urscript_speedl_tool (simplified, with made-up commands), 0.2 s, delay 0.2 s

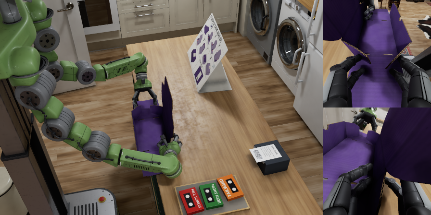R -29 1208 1148, -2 37 93, 93 -34 16, 17, tips 18 -17 146, 18 17 147, -18 16 147, -18 -16 147. L -146 1205 1391, 12 64 -76, -99 0 -15, 82, tips 18 55 150, 18 -43 150, -18 -39 150, -18 39 150. Base. Camera 2112, -4 66 75, 100 5 0

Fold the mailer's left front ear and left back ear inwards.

right: speedl(in_tool([0.000, 0.000, 0.000, 0.00, 0.00, 0.00]), a=5)
right: rq_move(250)
right: set_thumb([0.000, 0.000, 0.000])
right: set_index([0.000, 0.000, 0.000])
right: set_middle([0.000, 0.000, 0.000])
right: set_ring([0.000, 0.000, 0.000])
left: speedl(in_tool([0.000, 0.000, 0.000, 0.00, 0.00, 0.00]), a=5)
left: rq_move(45)
left: set_thumb([0.000, -0.005, -0.011])
left: set_index([0.000, -0.045, -0.012])
left: set_middle([0.000, -0.014, -0.012])
left: set_ring([0.000, 0.014, -0.012])
set_base([0.000, 0.000, 0.00])
